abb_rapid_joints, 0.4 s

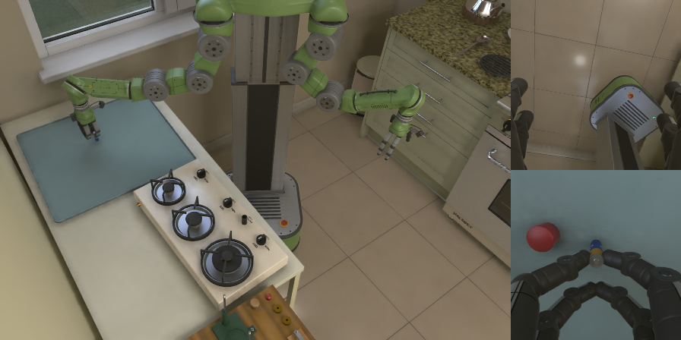R joints 90 21 43 32 140 118 13, 83 -732 852, 0 0 -100, 80 60 0, 8, tips 19 -11 146, 18 13 146, -18 5 146, -18 -6 146. L joints 65 -30 75 70 64 -153 131, 227 515 911, 0 0 -100, 66 -75 -1, 126, tips 18 74 147, 18 -74 147, -18 -74 147, -18 74 147. Torso joints 721. Base. Camera 1507 -146 2235, -66 5 -75, 5 100 3
T_ROB_R: MoveAbsJ [89.7,20.6,43.5,31.9,140.1,118.2,13.5], vmax, fine, tool0;
T_ROB_R: g_MoveTo 7.9;
T_ROB_R: Set_thumb [18.6,-11.1,145.7];
T_ROB_R: Set_index [18.4,12.7,145.6];
T_ROB_R: Set_middle [-18.4,4.6,145.9];
T_ROB_R: Set_ring [-18.4,-5.5,145.6];
T_ROB_L: MoveAbsJ [65.0,-30.5,74.9,70.4,64.2,-153.2,131.0], vmax, fine, tool0;
T_ROB_L: g_MoveTo 126.1;
T_ROB_L: Set_thumb [18.4,74.0,146.6];
T_ROB_L: Set_index [18.4,-74.1,146.5];
T_ROB_L: Set_middle [-18.4,-74.1,146.5];
T_ROB_L: Set_ring [-18.4,74.1,146.5];
Set_torso [720.7];
Set_base [0.0,0.0,0.0];

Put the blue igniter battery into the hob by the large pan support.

T_ROB_R: MoveAbsJ [89.5,19.6,46.5,32.1,138.3,121.4,11.9], vmax, fine, tool0;
T_ROB_R: g_MoveTo 0.0;
T_ROB_R: Set_thumb [18.6,11.5,133.6];
T_ROB_R: Set_index [18.4,-20.3,126.5];
T_ROB_R: Set_middle [-18.4,-26.8,124.5];
T_ROB_R: Set_ring [-18.4,25.4,124.9];
T_ROB_L: MoveAbsJ [65.0,-30.4,74.9,70.3,64.2,-153.1,131.0], vmax, fine, tool0;
Set_base [-0.1,-0.1,0.0];
